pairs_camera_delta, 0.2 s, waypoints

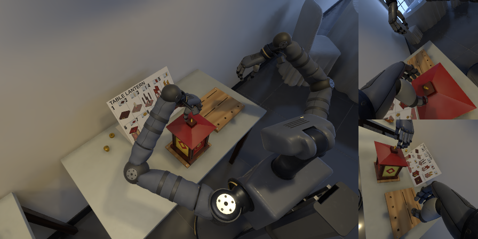R 337 -210 979, 0 61 79, -100 -4 4, 20, tips 15 30 124, 21 64 126, 4 65 125, -12 65 121, -27 67 109. L 59 -23 883, 2 61 80, -71 57 -42, 60, tips 15 -9 125, 21 -85 126, 4 -83 126, -12 -79 121, -27 -82 109. Base. Camera 1795, 0 -61 -79

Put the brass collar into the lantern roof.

R: position x=+0 y=+0 z=+0 grip=-1 thumb thumb_x=+0 thumb_y=+0 thumb_z=+0 index index_x=+0 index_y=+0 index_z=+0 ring ring_x=+0 ring_y=+0 ring_z=+0 | L: position x=+0 y=+0 z=+0 grip=+35 thumb thumb_x=+0 thumb_y=+20 thumb_z=-1 index index_x=+3 index_y=-19 index_z=-1 middle middle_x=+2 middle_y=-20 middle_z=+0 ring ring_x=+2 ring_y=+40 ring_z=-40 little little_x=+6 little_y=+39 little_z=-21 | base forward=+0 left=+0 turn_left=+0.0
